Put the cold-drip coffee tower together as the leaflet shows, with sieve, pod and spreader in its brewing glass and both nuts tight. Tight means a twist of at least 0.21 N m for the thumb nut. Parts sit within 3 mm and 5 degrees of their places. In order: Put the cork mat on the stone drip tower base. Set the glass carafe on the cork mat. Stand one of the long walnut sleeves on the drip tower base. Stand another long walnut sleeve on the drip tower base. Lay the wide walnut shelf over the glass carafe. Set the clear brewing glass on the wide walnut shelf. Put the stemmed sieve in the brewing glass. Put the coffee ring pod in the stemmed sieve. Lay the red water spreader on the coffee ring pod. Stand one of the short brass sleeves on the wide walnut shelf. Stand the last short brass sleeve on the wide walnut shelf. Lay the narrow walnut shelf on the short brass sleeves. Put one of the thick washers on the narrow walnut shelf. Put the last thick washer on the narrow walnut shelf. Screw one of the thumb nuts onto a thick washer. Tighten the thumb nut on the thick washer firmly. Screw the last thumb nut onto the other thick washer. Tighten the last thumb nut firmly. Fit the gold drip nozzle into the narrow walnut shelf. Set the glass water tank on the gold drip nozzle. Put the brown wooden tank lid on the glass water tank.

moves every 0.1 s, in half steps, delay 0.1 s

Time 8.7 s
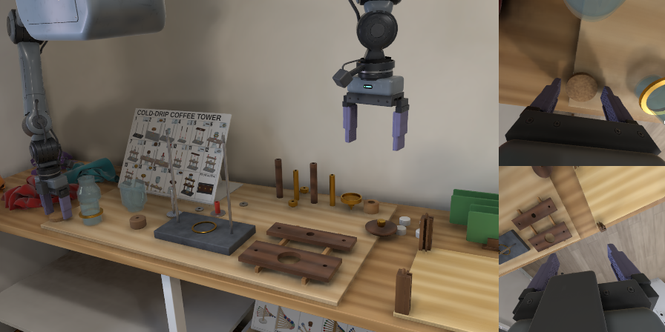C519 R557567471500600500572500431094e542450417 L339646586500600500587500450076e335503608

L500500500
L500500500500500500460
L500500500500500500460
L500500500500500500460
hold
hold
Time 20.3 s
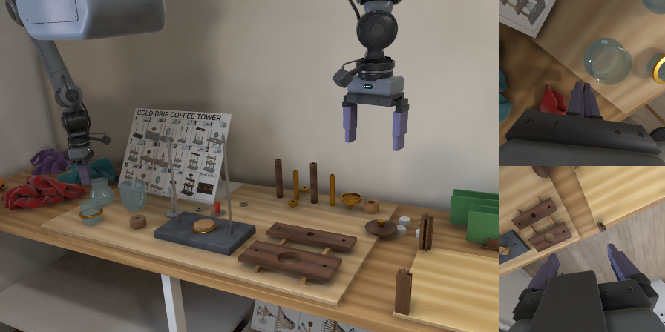C519 R557567472500600500572500431094e542450416 L354631618500600500501500400000e335488614

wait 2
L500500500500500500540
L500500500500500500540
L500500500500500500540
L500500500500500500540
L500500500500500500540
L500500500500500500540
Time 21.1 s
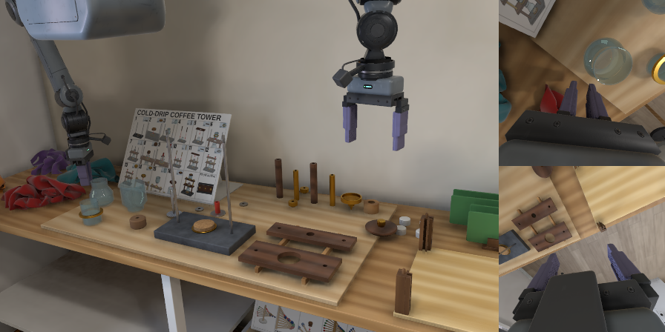C519 R557567472500600500572500431094e542450416 L354631618500600500501500400021e335488614

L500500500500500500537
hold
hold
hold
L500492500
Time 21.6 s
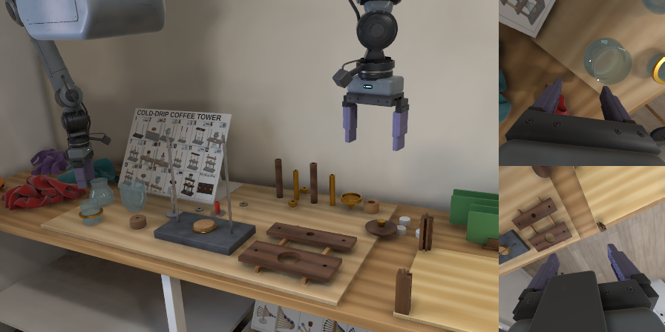C519 R557567472500600500572500431094e542450416 L354631618500600500501500400072e335488614

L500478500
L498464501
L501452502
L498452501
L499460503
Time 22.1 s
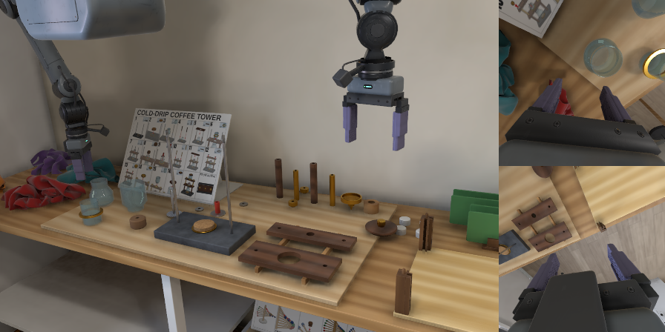C519 R557567472500600500572500431094e542450416 L354622618500600501501501400072e330482612

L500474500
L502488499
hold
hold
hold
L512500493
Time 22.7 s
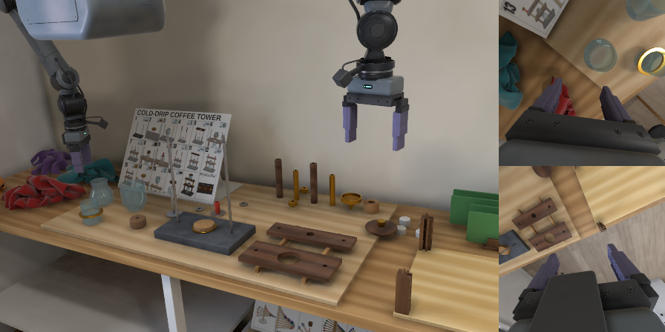C519 R557567472500600500572500431094e542450416 L353617618500600500501500400072e327477609

L528500484
L546500471
L553498465
L548498470
L535500480
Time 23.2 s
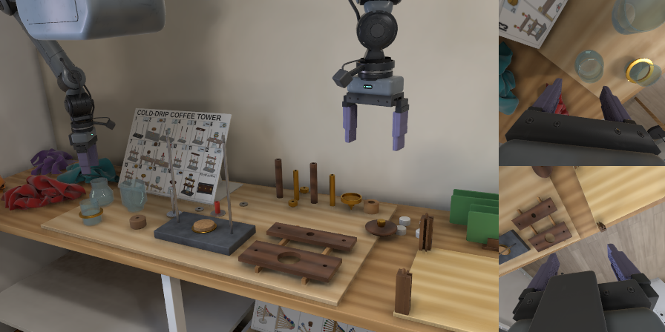C519 R557567471500600500572500431094e542450416 L362617612500600500501500400072e329479611

L517500490
hold
hold
L500500500
hold
L500508500
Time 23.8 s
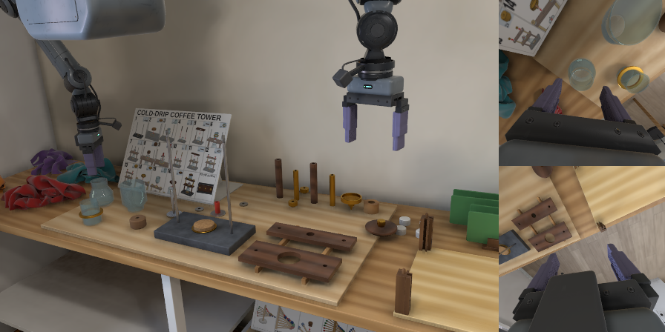C519 R557567472500600500572500431094e542450416 L367617609500600500501500400072e330481612

L500520500
L500536500
L500550500
L501550502
L500540500
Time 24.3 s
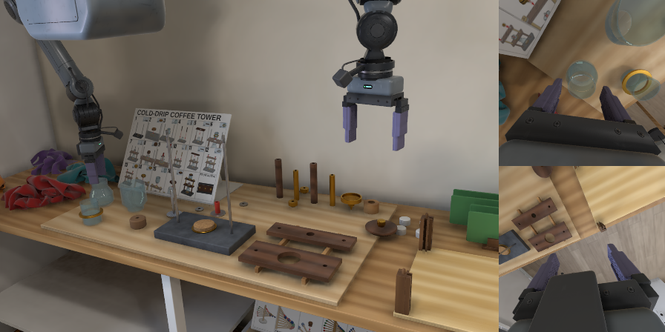C519 R557567472500600500572500431094e542450416 L367626610500600500501500400072e335486614

L500526500
hold
hold
L498500501502500499460
L500500500502500499460
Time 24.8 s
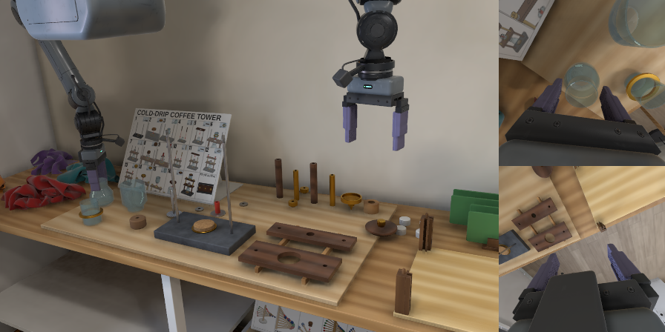C519 R557567472500600500572500431094e542450417 L367631610500600501501501400072e338491616

L499500498500500500460
hold
L500500500500500500460
L500500500500500500490
L500500500500500500490
L500500500500500500490
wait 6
L500482500
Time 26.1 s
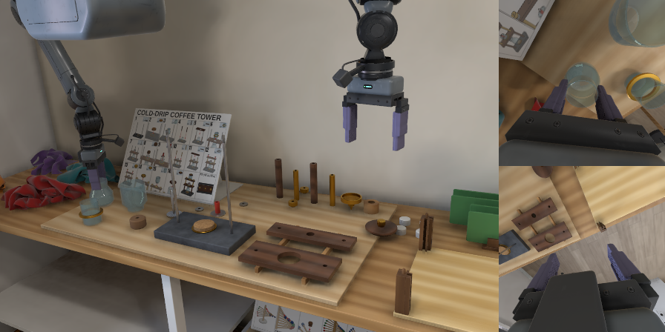C519 R557567472500600500572500431094e542450416 L367631610500600501501501400053e338491615

L503460501
L516442507
L533434513
L556434521
L575436526
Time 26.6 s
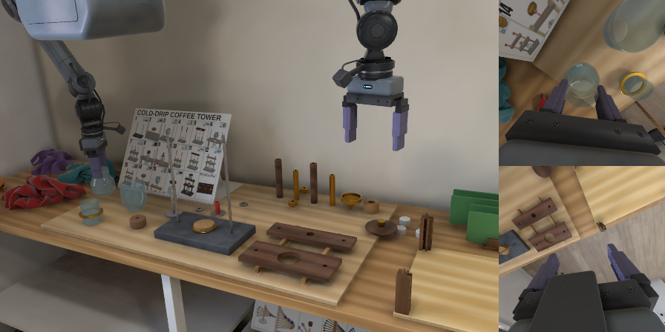C519 R557567471500600500572500431094e542450416 L369621610500600501501501400053e333483614

L593438525
L602440517e538498529
L607448498
L610458478
L608474452
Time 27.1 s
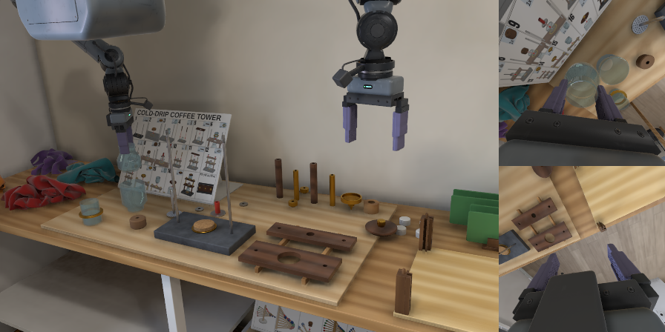C519 R557567472500600500572500431094e542450416 L396603615501600501501501400053e340482619

L605484437
L603490430
L602492428e616536525
L602492425e625536516
L599494427e628534505
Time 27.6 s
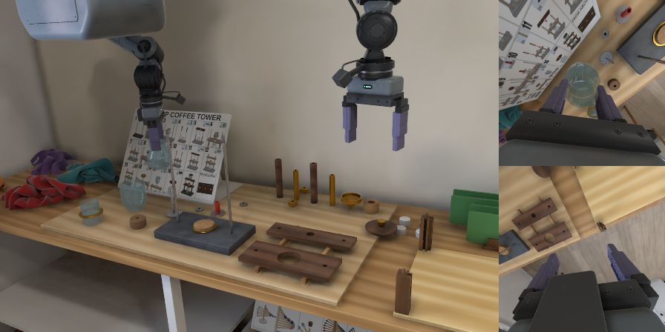C519 R557567471500600500572500431094e542450416 L425598598500600501501501400053e367492628

L594498423e627534492
L591502418e627536480
L582512409e619542466
L570524402e610546455
L555536395
